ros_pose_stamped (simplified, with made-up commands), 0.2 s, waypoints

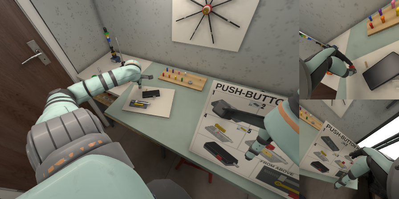R 342 31 294, 0 0 -100, 100 0 0, 81, tips 13 -10 103, 18 89 104, 3 90 105. L 385 572 54, -1 -1 -100, -53 -85 1, 5, tips 13 -26 105, 13 -50 105, 5 -37 56. Camera 120 66 566, 35 56 -75, 77 -63 -11
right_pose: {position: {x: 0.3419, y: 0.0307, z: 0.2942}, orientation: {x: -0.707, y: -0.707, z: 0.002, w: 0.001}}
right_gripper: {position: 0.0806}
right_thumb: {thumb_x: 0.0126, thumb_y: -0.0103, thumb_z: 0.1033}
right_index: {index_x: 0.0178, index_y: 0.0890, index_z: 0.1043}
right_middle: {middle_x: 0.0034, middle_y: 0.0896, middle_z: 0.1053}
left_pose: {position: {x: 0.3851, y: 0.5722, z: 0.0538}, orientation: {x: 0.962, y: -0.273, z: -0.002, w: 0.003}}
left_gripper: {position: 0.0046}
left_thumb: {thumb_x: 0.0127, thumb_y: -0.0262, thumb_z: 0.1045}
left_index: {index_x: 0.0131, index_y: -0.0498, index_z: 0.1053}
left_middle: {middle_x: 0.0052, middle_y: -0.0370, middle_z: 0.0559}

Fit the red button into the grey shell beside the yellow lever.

right_pose: {position: {x: 0.3418, y: 0.0308, z: 0.2942}, orientation: {x: -0.707, y: -0.707, z: 0.001, w: 0.000}}
left_pose: {position: {x: 0.3738, y: 0.5583, z: 0.0538}, orientation: {x: 0.918, y: -0.396, z: -0.006, w: 0.012}}
left_gripper: {position: 0.0000}
left_thumb: {thumb_x: 0.0137, thumb_y: -0.0374, thumb_z: 0.1014}
left_index: {index_x: 0.0152, index_y: -0.0396, index_z: 0.1022}
left_middle: {middle_x: 0.0052, middle_y: -0.0370, middle_z: 0.0542}
